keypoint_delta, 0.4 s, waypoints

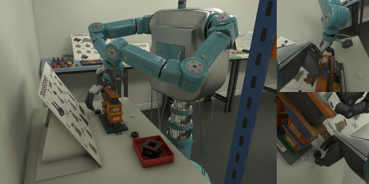R -189 416 935, 0 100 0, -81 0 -58, 42, tips 15 18 124, 21 75 125, 4 75 126. L -126 300 876, 13 98 16, 81 -1 -59, 19, tips 17 -23 106, 17 -71 107, 6 -44 73. Base. Camera 451, 1 34 94, 100 -2 0

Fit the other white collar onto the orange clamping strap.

R500500500496500497504500503t500500500i500500500m500500500 L501479500504500497496500502t500500500i500500500m500500501 B500500500
